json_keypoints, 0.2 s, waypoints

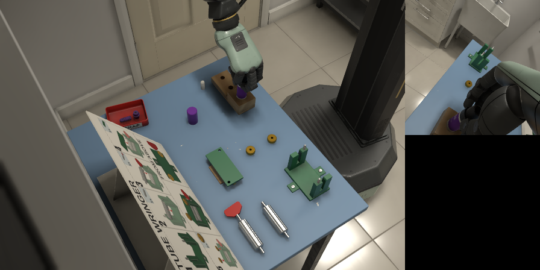R 540 159 122, 0 -8 -100, -16 98 -8, 18, tips 20 34 148, 30 71 149, 8 72 149, -13 51 68. Base. Camera 899 869 1036, -17 -53 -83, -93 37 -4
{"arm": {"points": [539.9, 168.9, 241.8, 543.1, 140.5, 123.6, 537.1, 178.3, 120.6], "thumb": [20.2, 33.9, 148.3], "index": [30.3, 70.9, 148.9], "middle": [8.3, 72.0, 148.9], "ring": [-13.5, 51.3, 67.6]}, "base": [0.0, 0.0, 0.000]}

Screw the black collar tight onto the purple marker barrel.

{"arm": {"points": [545.7, 170.9, 241.8, 540.9, 150.8, 123.0, 545.9, 174.0, 121.3], "thumb": [23.3, 70.5, 134.3], "index": [27.5, 54.4, 142.5], "middle": [7.5, 58.3, 142.5], "ring": [-13.5, 51.3, 67.7]}}
